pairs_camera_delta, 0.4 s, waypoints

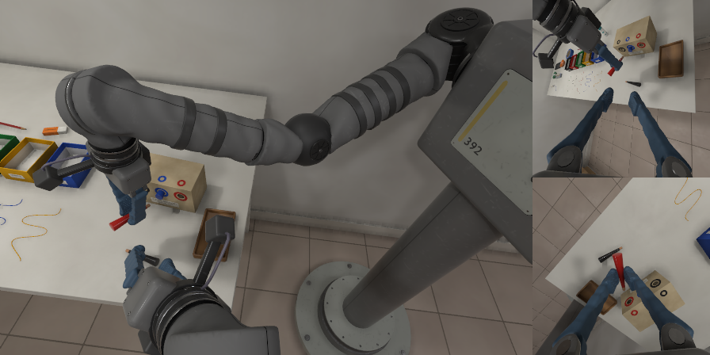R -256 66 549, -19 65 74, -75 -58 31, 11. L -167 127 415, -55 -7 83, 68 54 50, 32. Camera 608, 8 -64 -76

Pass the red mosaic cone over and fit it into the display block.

R: position x=+2 y=-3 z=-21 rotation rx=+0.3 ry=-11.0 rz=-11.8 grip=-10 | L: position x=-109 y=+2 z=+32 rotation rx=-12.6 ry=-8.8 rz=+12.4
